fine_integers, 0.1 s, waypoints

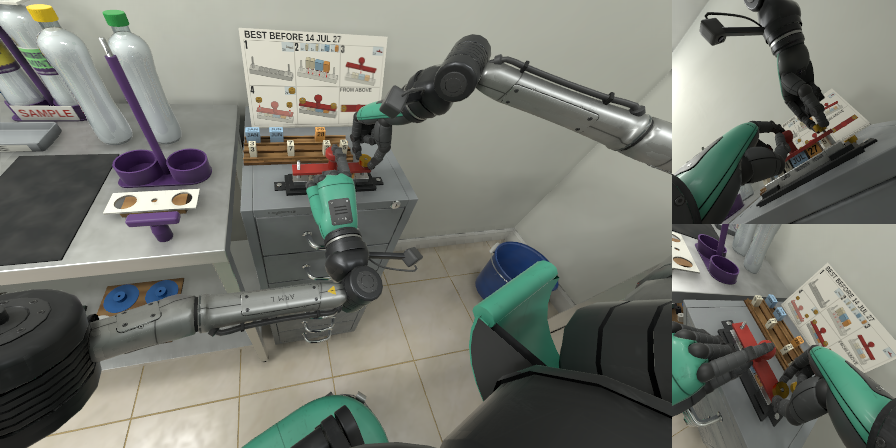R 479 -337 925, 1 -1 -100, 98 19 1, 9, tips 15 30 124, 15 64 125, 7 45 62, -10 43 56, -22 42 51. L 474 -256 895, 86 -25 -45, -44 10 -89, 0, tips 32 -78 94, 29 -109 122, 6 -40 64, -10 -37 59, -22 -38 55. Base. Head -31 40. Camera 157 -43 1224, 52 -40 -76, -50 -86 10
47904,-33698,92517,19918,24095,-19,945,1467,3022,12382,1503,6417,12534,669,4517,6231,-981,4296,5595,-2180,4194,5064,47437,-25592,89538,-13729,17815,-11232,0,3245,-7835,9416,2894,-10933,12173,573,-4005,6371,-1004,-3745,5917,-2185,-3759,5476,0,0,0,-5411,6976

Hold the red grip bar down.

48042,-33747,92411,20057,24052,86,1185,1466,2673,12381,1555,6772,12534,670,4517,6487,-982,4245,5742,-2179,4194,5162,47711,-25521,88738,-13782,18024,-10926,0,3236,-7841,9405,2594,-8017,12692,569,-4016,6399,-1008,-3729,5918,-2193,-3738,5555,-12,-12,-5,-5252,6915
